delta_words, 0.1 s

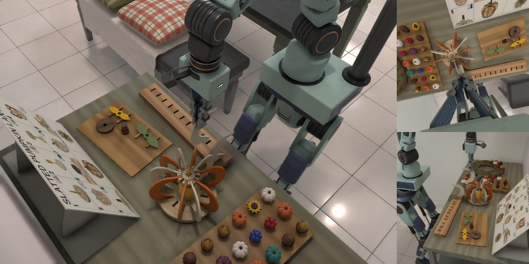R 40 663 554, 0 100 0, -69 0 73, 4. Base. Camera 939, 4 79 61, 100 -6 0

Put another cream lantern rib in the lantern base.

R left 28 up 15 near 45 ccw 2 close 4 B500500500
